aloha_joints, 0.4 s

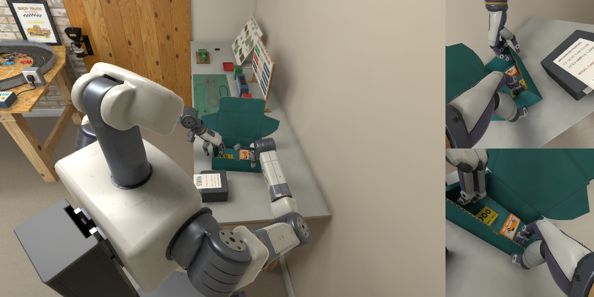R joints 51 12 -59 79 39 -64 14, 615 44 74, 0 0 -100, 77 64 0, 26, tips 15 26 125, 24 67 125, 6 67 125, -10 40 67, -22 39 60. L joints 61 60 -82 105 75 -41 -6, 520 207 76, 0 0 -100, -64 77 0, 32, tips 15 -23 124, 24 -70 126, 6 -70 125, -10 -40 67, -22 -39 60. Torso joints 782. Base. Camera -76 -330 915, 55 44 -71, 67 -74 5
[1.070, 1.043, -1.426, 1.837, 1.313, -0.717, -0.104, 0.34, 0.015, -0.023, 0.124, 0.024, -0.070, 0.126, 0.006, -0.070, 0.125, -0.010, -0.040, 0.067, -0.022, -0.039, 0.060, 0.894, 0.204, -1.029, 1.370, 0.688, -1.112, 0.250, 0.27, 0.015, 0.026, 0.125, 0.024, 0.067, 0.125, 0.006, 0.067, 0.125, -0.010, 0.040, 0.067, -0.022, 0.039, 0.060, 0.782, 0.000, 0.000, 0.000]

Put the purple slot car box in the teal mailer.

[1.067, 1.042, -1.427, 1.836, 1.308, -0.713, -0.102, 0.22, 0.015, -0.029, 0.124, 0.024, -0.064, 0.126, 0.006, -0.065, 0.125, -0.010, -0.040, 0.067, -0.021, -0.039, 0.059, 0.892, 0.203, -1.030, 1.368, 0.685, -1.107, 0.251, 0.17, 0.015, 0.032, 0.125, 0.024, 0.062, 0.125, 0.006, 0.063, 0.125, -0.010, 0.041, 0.066, -0.021, 0.038, 0.060, 0.782, 0.000, 0.000, 0.000]
